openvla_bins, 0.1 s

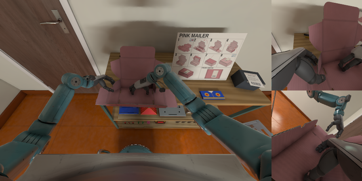R 27 17 621, -1 55 83, -100 -4 1, 83, tips 15 -4 124, 21 94 126, 4 95 125. L -145 -22 593, 67 53 51, -2 71 -71, 44, tips 15 -18 124, 21 -77 125, 4 -77 125. Base. Head 0 56. Camera 1300, 0 -56 -83

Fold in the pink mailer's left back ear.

128 128 128 128 128 128 181 128 128 128 128 128 128 128 128 128 134 130 126 137 118 136 117 128 128 128 128 128 128 128 128 128 128 128 128 128 128
